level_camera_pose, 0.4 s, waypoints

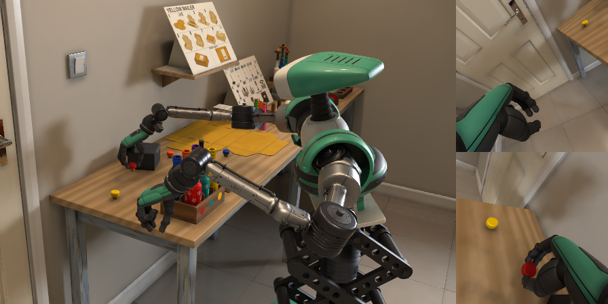R -322 748 1744, -1 100 0, -96 -1 -28, 23, tips 15 26 125, 24 64 126, 6 65 125, -10 40 61, -21 39 55. L -143 630 1090, 0 100 -1, 94 0 -34, 13, tips 15 -33 124, 24 -61 125, 6 -61 125, -10 -40 66, -21 -40 59. Base. Camera 822, 2 36 93, 100 -5 0
R420687686499600500404499472023t500500500i500500500m500500500r500500500l500500500 L464657522500600499594500466013t500500500i500500500m500500500r500500500l500500500 B500500500

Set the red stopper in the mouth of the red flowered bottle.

R437664671500600500404500472009t502516496i498490497m500494498r500501496l500501497 L464657522499600500594501465013t500501500m501501499
